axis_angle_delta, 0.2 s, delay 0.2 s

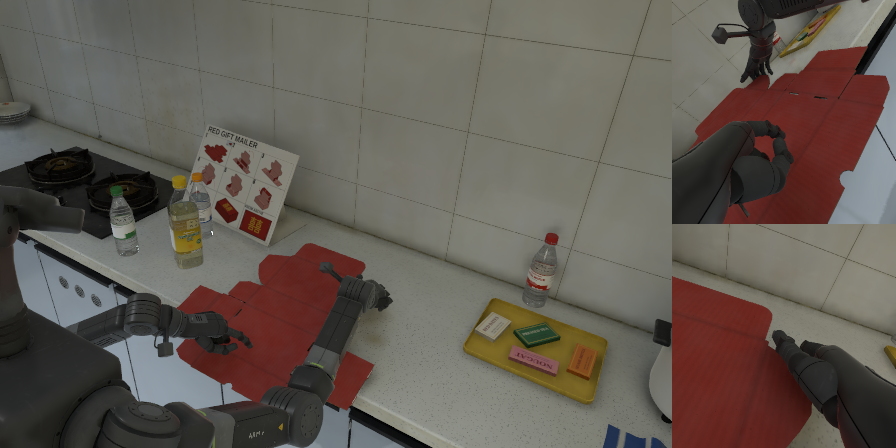R 747 -211 828, 20 31 -93, 97 -20 14, 0, tips 65 96 80, 23 81 105, 5 84 111, -13 79 106, -31 69 91. L 443 -12 818, 22 -16 -96, -79 55 -27, 0, tips 33 -78 95, 28 -110 121, 5 -40 64, -10 -38 58, -22 -38 54. Base. Camera -220 -642 1702, 76 40 -51, 49 -87 4

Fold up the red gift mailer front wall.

right position: 0.0 0.0 0.0; rotation: 0.29 -0.53 0.80 0.1; thumb: 0.0 0.0 -0.1; index: 0.0 0.0 0.0; middle: 0.0 0.0 0.0; ring: 0.0 0.0 0.0
left position: 7.3 -1.2 -0.8; rotation: -0.30 -0.43 0.85 3.9; index: 0.0 0.0 -0.1; middle: 0.0 0.0 0.0; ring: 0.0 0.0 0.0; little: 0.0 0.0 0.0
base: 0.0 0.0 0.0
